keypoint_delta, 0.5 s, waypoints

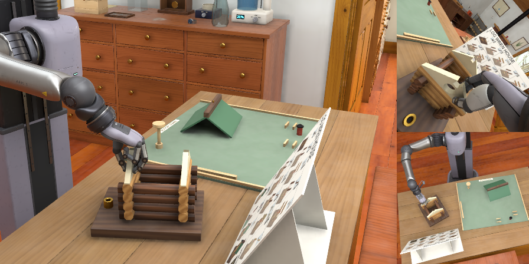R -139 502 1006, 2 100 3, 100 -2 -2, 8, tips 13 28 104, 20 48 105, 6 48 105, -9 36 47. Base. Camera 643, 1 38 92, 100 -2 0

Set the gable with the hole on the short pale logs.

R500500500495500501505500500t500497500i500503500m500503500r500500500 B500500500
